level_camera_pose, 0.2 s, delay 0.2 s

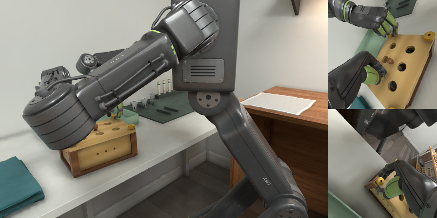R -209 310 892, 0 100 0, 84 0 -54, 29, tips 15 25 124, 24 69 125, 7 69 125, -10 40 66, -21 39 60. L -285 312 750, 0 100 1, 5 1 -100, 0, tips 12 -43 123, 18 -50 125, 4 -48 124, -10 -43 56, -22 -41 51. Base. Camera 1192, -1 31 95, 100 3 0
R448577473500600500584500446029t500500500i500500500m500500500r500500500l500500500 L429578437500600501505501400000t500500500i500500500m500500500r500500500l500500500 B500500500

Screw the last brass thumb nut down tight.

R448578473500600501598500480018t500507500i500498500m499494500 L429580437500600500505500400000t506475488i502513494m501510494
